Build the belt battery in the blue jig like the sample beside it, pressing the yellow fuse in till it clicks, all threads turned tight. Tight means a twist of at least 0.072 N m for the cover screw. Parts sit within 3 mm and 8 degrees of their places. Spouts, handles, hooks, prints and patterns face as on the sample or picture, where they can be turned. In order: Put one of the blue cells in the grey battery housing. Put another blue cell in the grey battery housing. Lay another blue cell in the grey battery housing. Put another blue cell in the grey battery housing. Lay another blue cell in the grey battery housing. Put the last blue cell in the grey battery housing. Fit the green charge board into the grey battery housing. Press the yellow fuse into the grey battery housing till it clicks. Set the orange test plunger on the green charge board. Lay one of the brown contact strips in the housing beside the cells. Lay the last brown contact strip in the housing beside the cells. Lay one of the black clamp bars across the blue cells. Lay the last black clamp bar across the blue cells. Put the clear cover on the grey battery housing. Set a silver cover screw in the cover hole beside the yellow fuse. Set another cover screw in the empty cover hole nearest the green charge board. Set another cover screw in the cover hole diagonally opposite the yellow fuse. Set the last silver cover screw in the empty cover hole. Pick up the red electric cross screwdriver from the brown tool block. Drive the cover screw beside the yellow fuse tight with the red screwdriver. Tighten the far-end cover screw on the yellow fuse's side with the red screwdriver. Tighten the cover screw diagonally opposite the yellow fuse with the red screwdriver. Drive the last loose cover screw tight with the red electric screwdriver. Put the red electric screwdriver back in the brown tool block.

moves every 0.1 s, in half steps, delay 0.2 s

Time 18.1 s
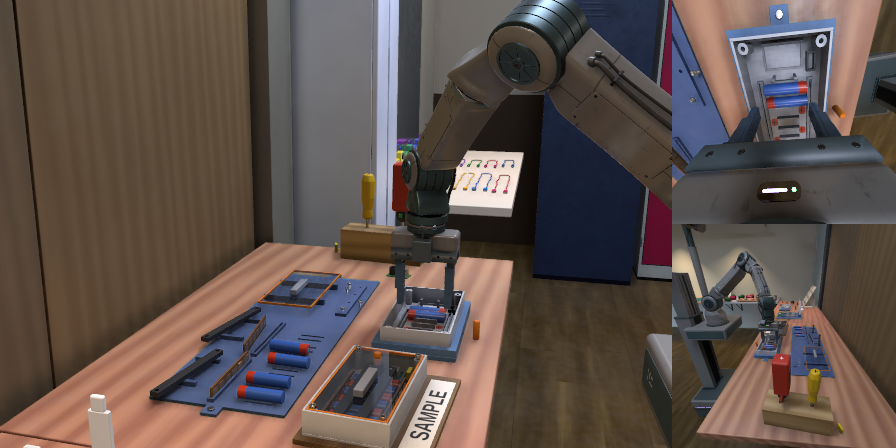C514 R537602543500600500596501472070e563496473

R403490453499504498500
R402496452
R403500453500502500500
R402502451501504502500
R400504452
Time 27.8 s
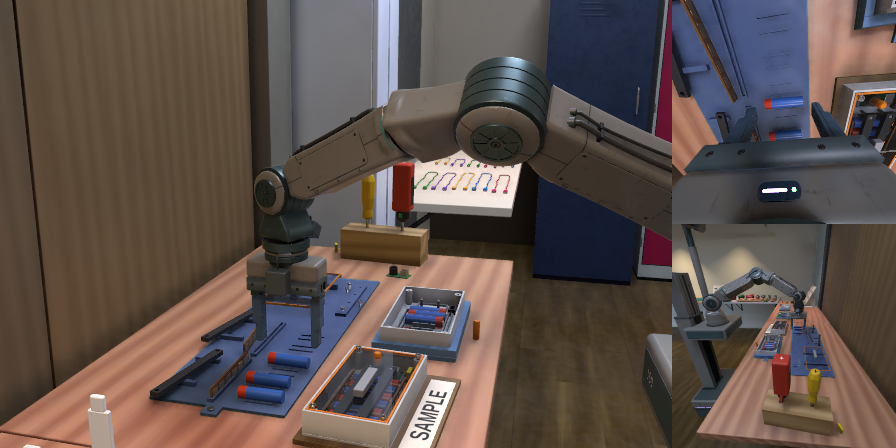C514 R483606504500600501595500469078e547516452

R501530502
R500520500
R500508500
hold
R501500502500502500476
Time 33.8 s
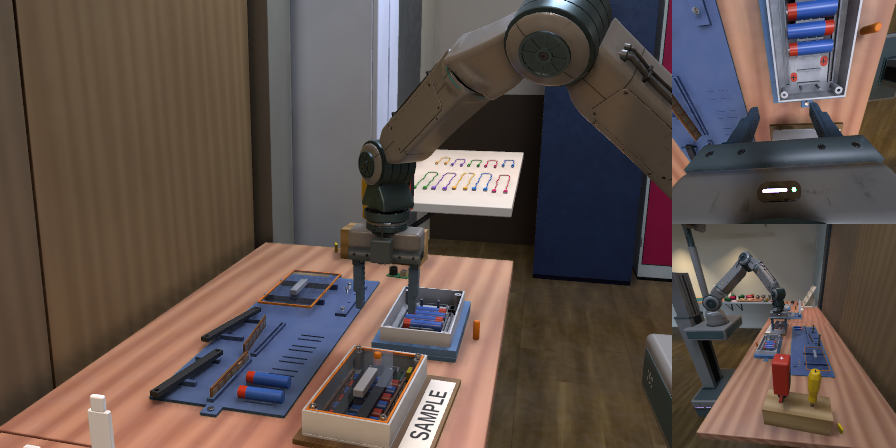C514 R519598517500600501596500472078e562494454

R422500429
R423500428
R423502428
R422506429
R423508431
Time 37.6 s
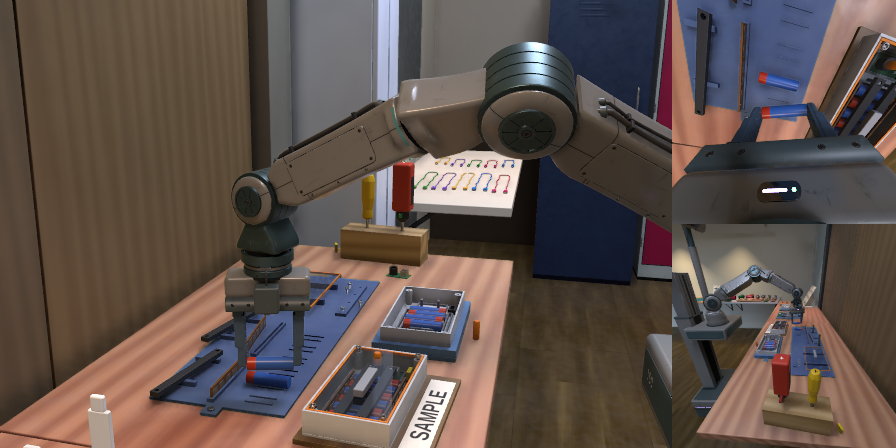C514 R479602480500600501600500510064e550512440

R545486536500432500500e522460527
R549490543500432500500e526458534
R552494544500432500500e526460538
R552498544499432498500e526464538
R551500543499432498500e526468538
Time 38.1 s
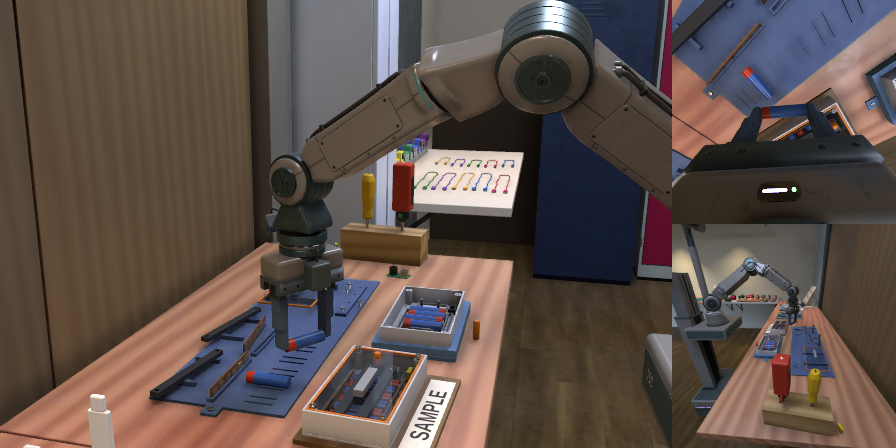C514 R492598492500600501569500572064e558499450

R548500542500432500500e526470538
R548498542500432500500e527472540
R548498542500432500500e527474540
R547498540500432500500e527476540
R547498540500432500500e528478542
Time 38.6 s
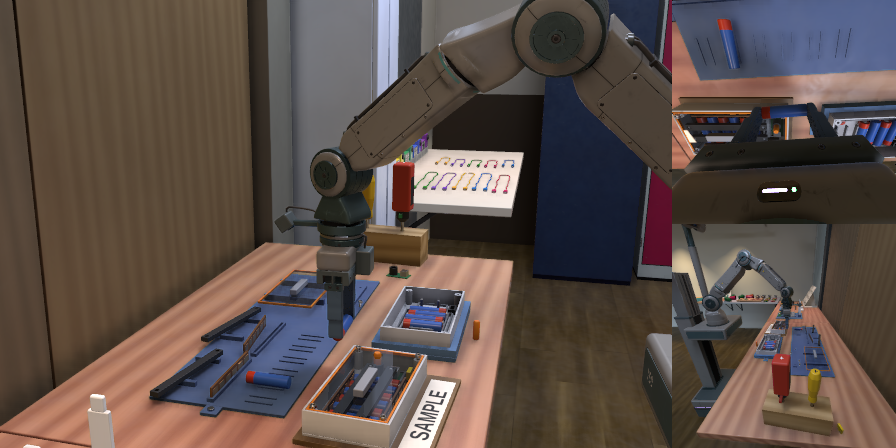C514 R505598502500600500518500598064e564492458

R549498543500434500500e530480541
R553500546500436500500e531482543
R559502549500434500500e533482543
R564502554500432500500
R560504551499432498500
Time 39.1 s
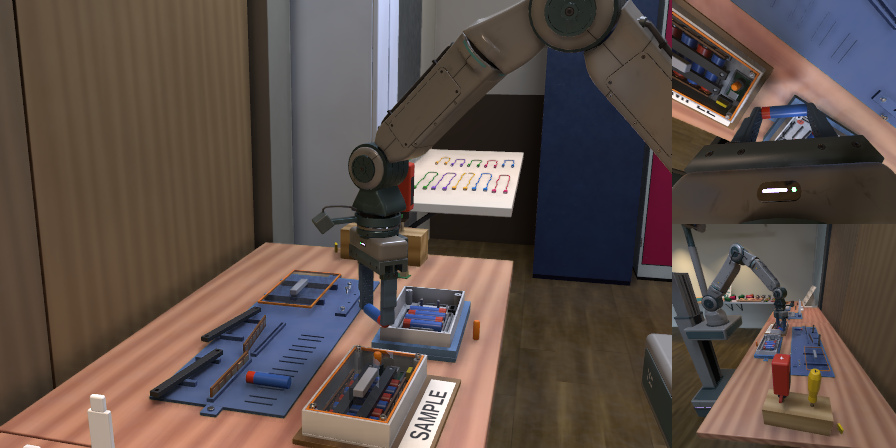C514 R519599514500600500457500590064e572486470

R552504544500432500500
R544508537500432500500
R536512532500436500500
R525516525500452500500
R517516514500472500500
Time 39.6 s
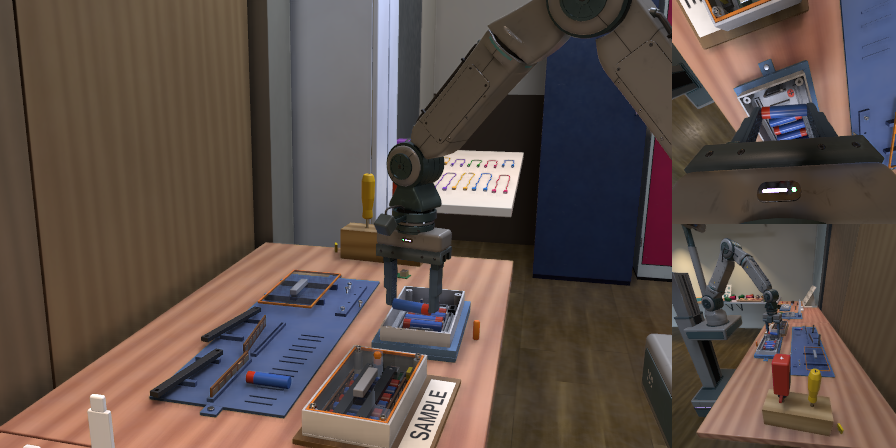C514 R534601528500600500409500541064e582482484

R507510505500486500500
hold
hold
hold
R500504500
R500510500
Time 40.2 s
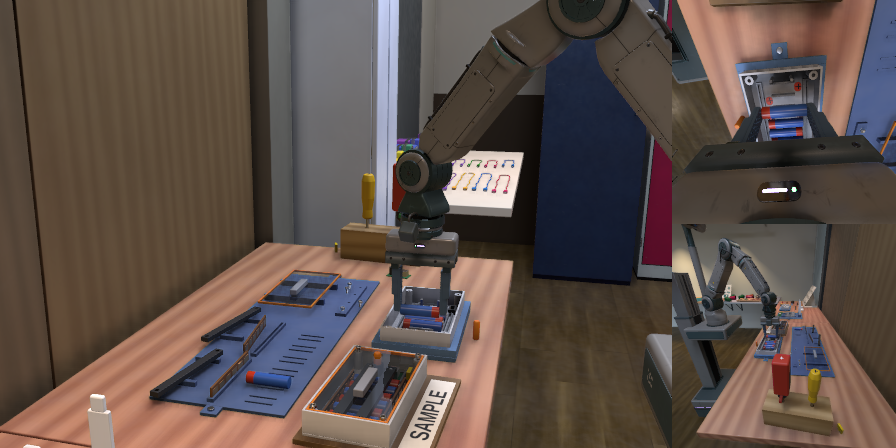C514 R536603529500600500404500528064e583483487

R499520498
R501528497
R500528500
R500522500
R500518500501498502500
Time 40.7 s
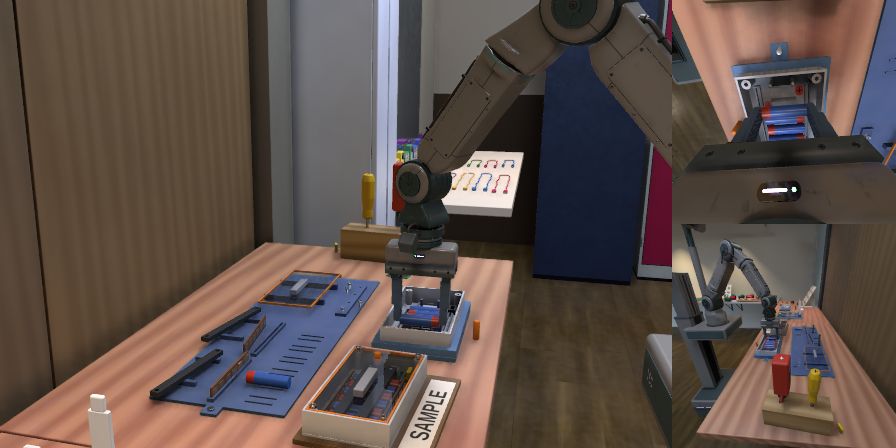C514 R536608529501600500404501528064e581485488

R500516500
R500512500
R500512500
R500512500
hold
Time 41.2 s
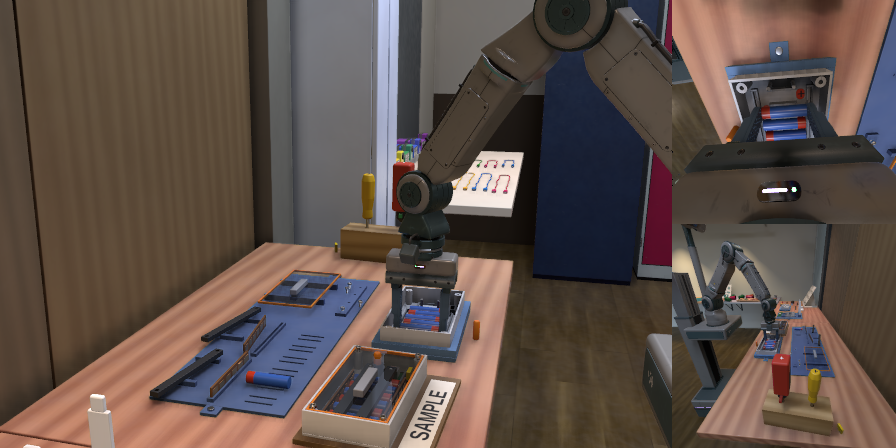C514 R536612529500600500404500527064e579487490

hold
R500506500
R500502500500500500510
R500500500500500500506
hold
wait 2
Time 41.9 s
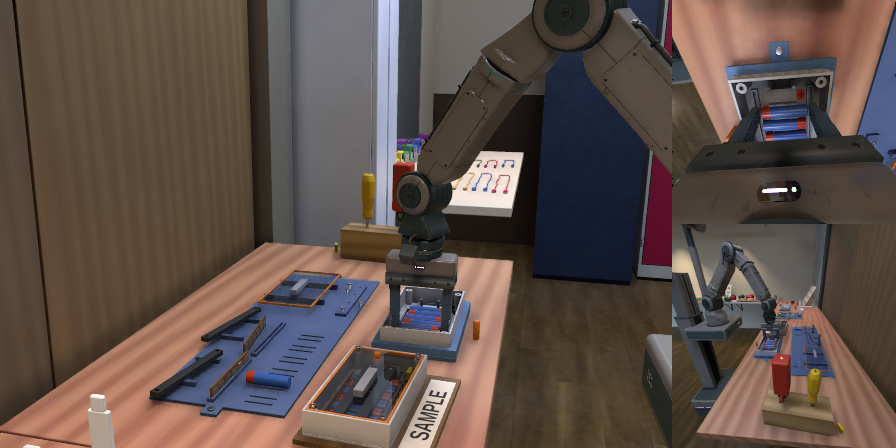C514 R536612529500600500404500527070e579487490

R500500500
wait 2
R500488500e501494493
R499472498e506488485
R486452492
R471442482499502498500
R447452463
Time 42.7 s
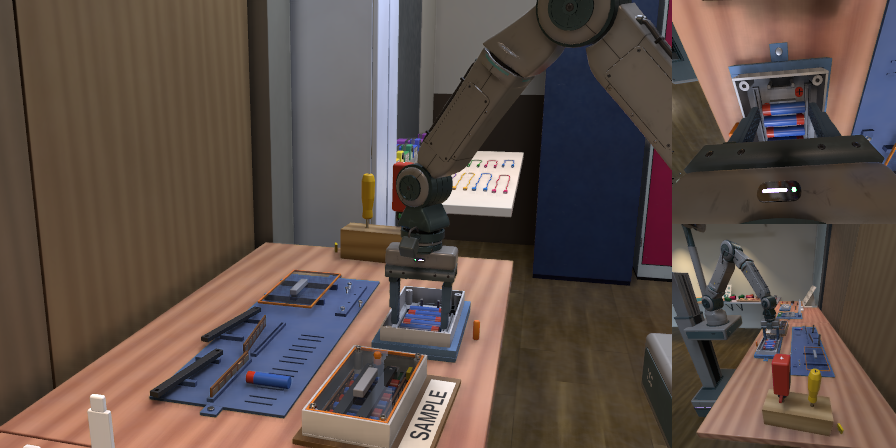C514 R536608529500600500404500527070e580485488

R427472447
R414488440
R413496438500502500508
R414500440
R414500440
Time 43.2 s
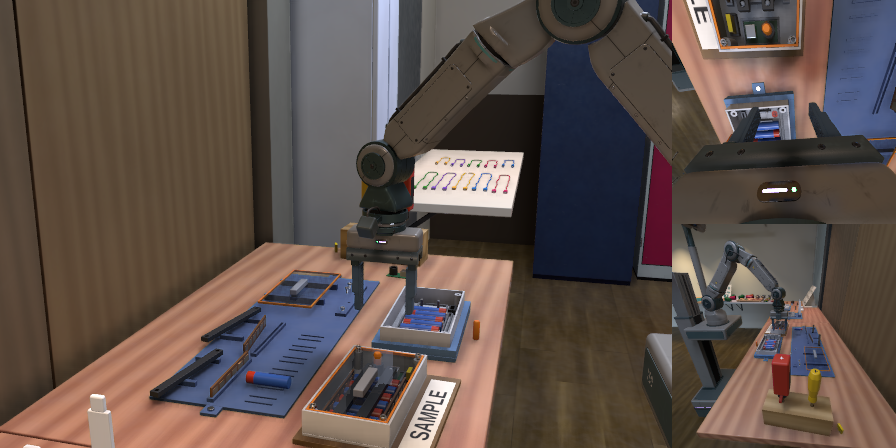C514 R518598517501600500404500528070e577484480

R414500440
R414502440
R414504440501502502500e453542469
R415508442e452548467
R422516447498502501500e454552475
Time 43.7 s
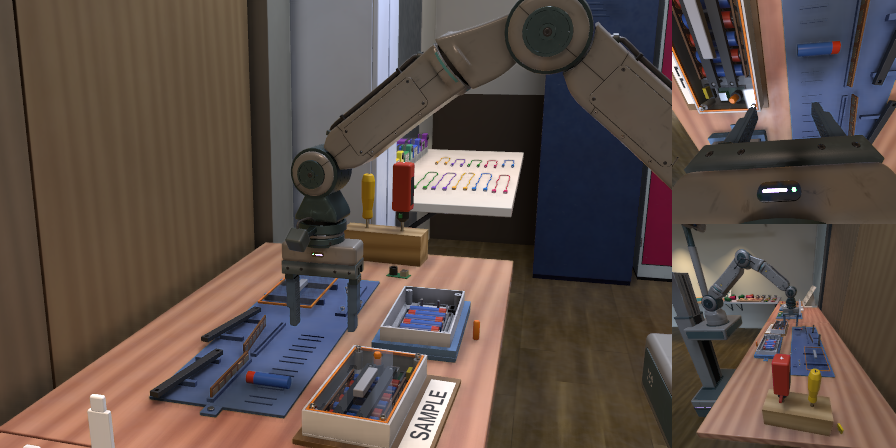C514 R492599499500600501404500529078e562495471

R434524455e458552482
R457528471e471538489
R481524486e484522495
R494514497e494510501
hold
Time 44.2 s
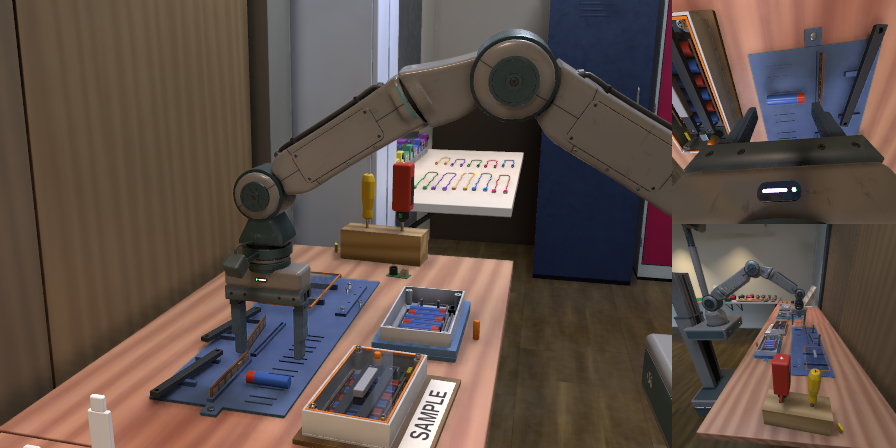C514 R477604489500600500405500530078e553506466

hold
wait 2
R500506500
R500516500
R498528501
R498534501
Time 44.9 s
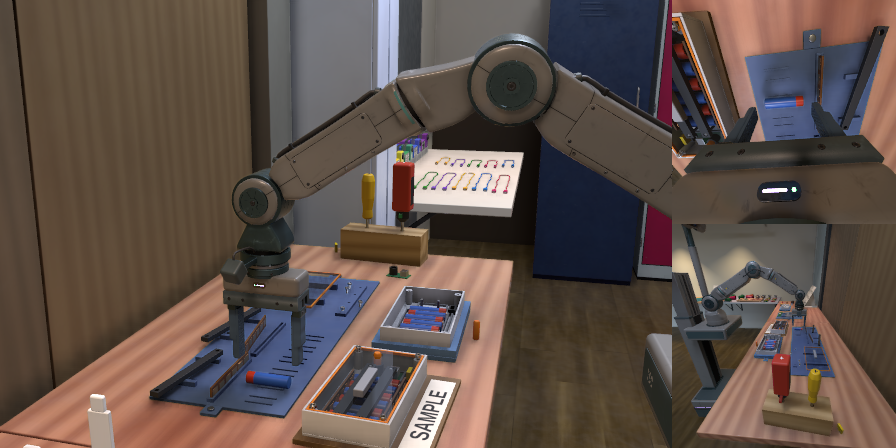C514 R477606488500600500405500530078e552508467

R500528500
R500520500
R500510500
hold
hold
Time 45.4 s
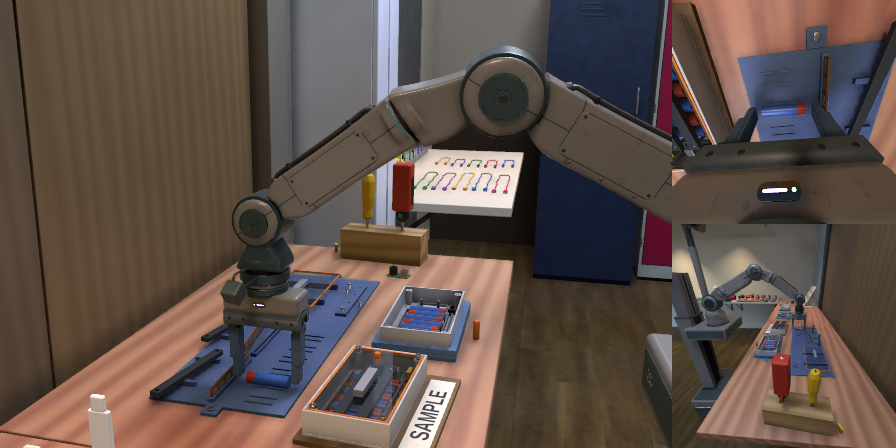C514 R476613488500600500405500530078e550511467

R500500500502500499476
R500500500
hold
hold
hold
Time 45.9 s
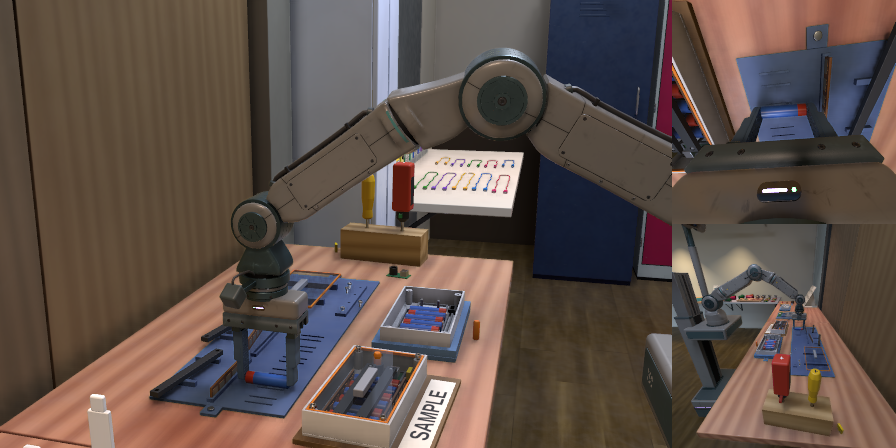C514 R476613488500600501405500530064e550512467

hold
R501488502
R504476503
R514456508
R528442517
R551446531
R572462543
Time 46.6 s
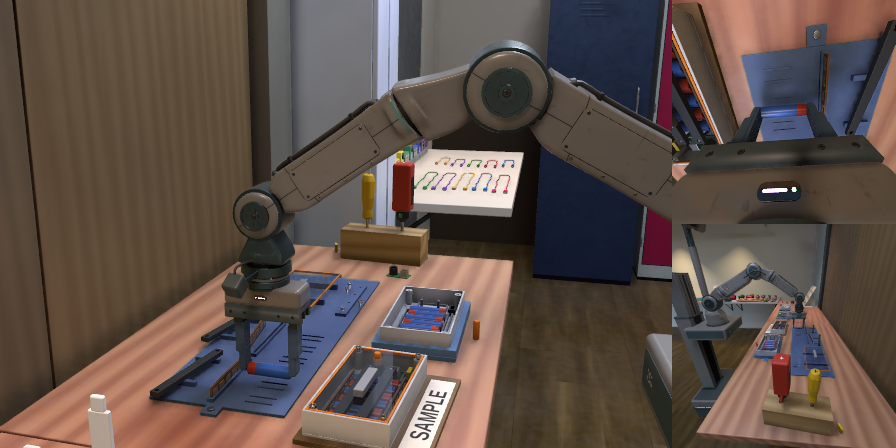C514 R478608489500600501405500530064e552508467

R581476551500498500500
R584488552
R585496554
R585498554
R584498552
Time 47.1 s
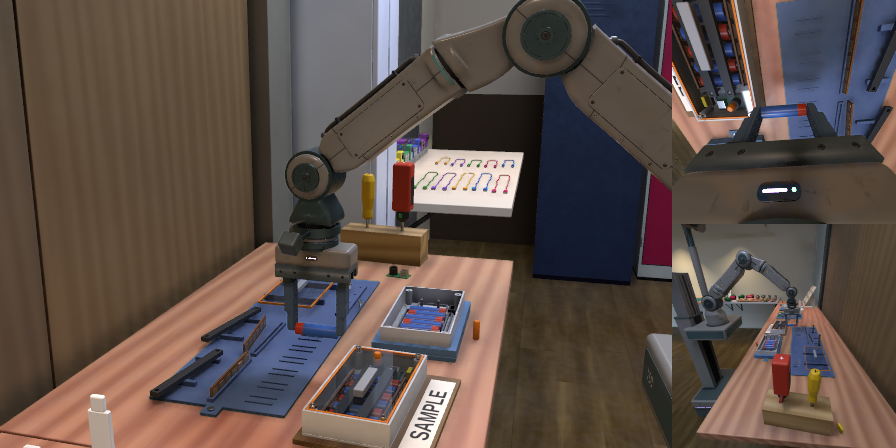C514 R496599501500600500404500529064e565493472

R586500551e539472517
R586502551500498500500
R583506550
R575510548
R564512540
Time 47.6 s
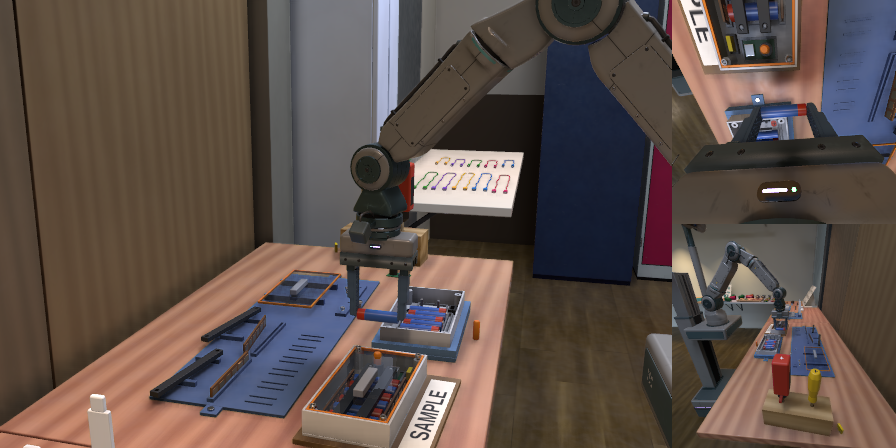C514 R520599515500600500404499529064e577484478

R542514527
R523516512
R509512504
hold
hold
